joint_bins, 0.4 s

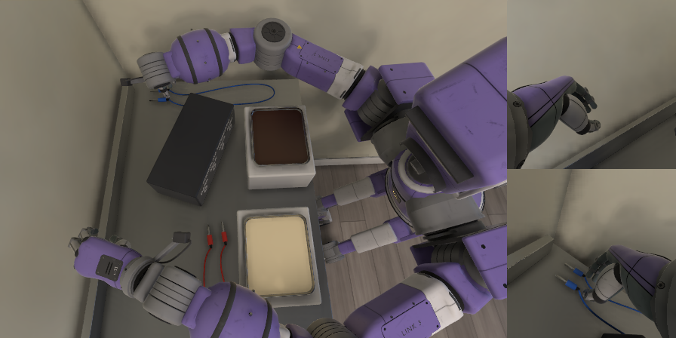R joints 131 48 -101 58 61 -96 105, 611 -497 56, 5 -1 -100, -12 -99 0, 24, tips 15 27 125, 24 66 125, 6 66 125, -10 40 66. L joints 122 18 -75 60 75 -31 24, 763 -40 194, 36 -48 -80, -78 30 -54, 24, tips 15 -27 125, 24 -66 125, 6 -66 125, -10 -40 67. Torso joints 337. Base. Camera 503 101 749, -12 -36 -93, -97 25 3

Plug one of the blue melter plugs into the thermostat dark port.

116 108 130 91 129 137 122 24 129 136 126 128 126 127 128 125 127 128 128 127 128 128 128 128 128 128 128 63 128 128 128 128 128 128 128 128 128 128 128 128 128 128 128 128
